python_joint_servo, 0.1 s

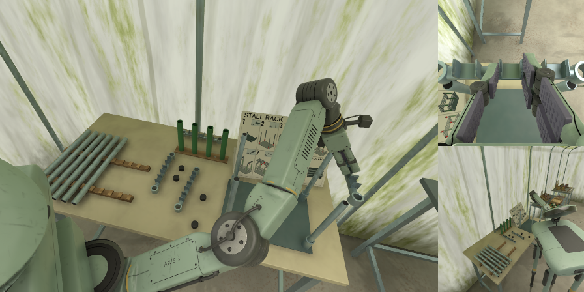R joints 32 122 -78 54 -110 102 61, 900 -109 357, 47 -47 -75, -70 -71 1, 29. Torso joints 570. Base. Camera 343 -230 781, 43 57 -70, 84 -53 9
arm.servo_j([0.554, 2.131, -1.354, 0.945, -1.914, 1.779, 1.066])
arm.gripper.move(0.029)
torso.move(0.570)
base.move(0.000, 0.000, 0.000)

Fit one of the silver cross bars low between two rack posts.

arm.servo_j([0.578, 2.127, -1.338, 1.002, -1.898, 1.796, 1.107])
arm.gripper.move(0.000)
